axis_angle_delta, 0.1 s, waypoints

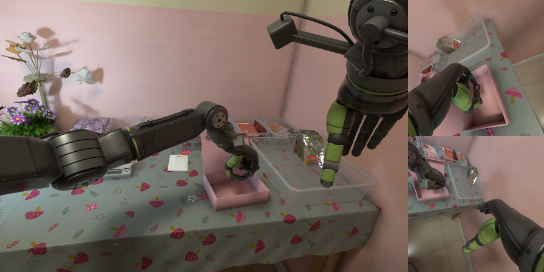R 519 -104 1031, 0 0 -100, 100 0 0, 96, tips 15 -12 123, 21 106 124, 4 106 125, -13 107 122, -28 104 102. L 680 98 815, -1 0 -100, -86 51 1, 5, tips 17 -33 106, 18 -61 107, 7 -44 64, -10 -42 57, -22 -41 52. Camera 160 -103 1197, 76 49 -42, 56 -83 5

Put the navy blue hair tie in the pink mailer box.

right position: 0.0 0.0 0.0
left position: 0.1 0.1 -1.6; rotation: -0.67 -0.48 0.56 0.5; gripper: 0.0; thumb: 0.0 -0.2 -0.2; index: 0.0 0.3 -0.2; middle: 0.0 0.0 0.0; ring: 0.1 0.1 0.0; little: 0.0 0.0 0.0
